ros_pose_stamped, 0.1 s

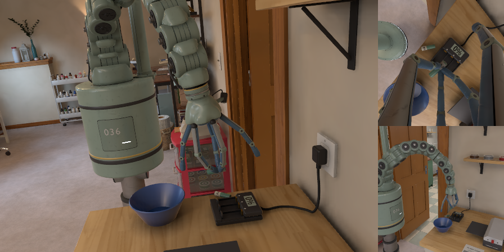R 468 307 123, 1 17 -99, 97 -22 -3, 5, tips 0 -11 190, 103 -33 189, 4 6 191, -5 7 191, -102 -33 189. Camera 1218 211 488, -95 4 -31, 8 99 -11
pose: {position: {x: 0.4678, y: 0.3067, z: 0.1232}, orientation: {x: -0.780, y: -0.619, z: -0.056, w: 0.064}}
gripper: {position: 0.0050}
thumb: {thumb_x: 0.0000, thumb_y: -0.0106, thumb_z: 0.1895}
index: {index_x: 0.1030, index_y: -0.0335, index_z: 0.1887}
middle: {middle_x: 0.0040, middle_y: 0.0055, middle_z: 0.1911}
ring: {ring_x: -0.0051, ring_y: 0.0071, ring_z: 0.1911}
little: {little_x: -0.1024, little_y: -0.0333, little_z: 0.1890}

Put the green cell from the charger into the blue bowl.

pose: {position: {x: 0.4675, y: 0.2638, z: 0.1420}, orientation: {x: -0.814, y: -0.578, z: -0.035, w: 0.045}}
gripper: {position: 0.0095}
thumb: {thumb_x: 0.0000, thumb_y: 0.0064, thumb_z: 0.1825}
index: {index_x: 0.1028, index_y: -0.0331, index_z: 0.1888}
middle: {middle_x: -0.0090, middle_y: -0.0115, middle_z: 0.1802}
ring: {ring_x: 0.0079, ring_y: -0.0079, ring_z: 0.1821}
little: {little_x: -0.1031, little_y: -0.0332, little_z: 0.1891}
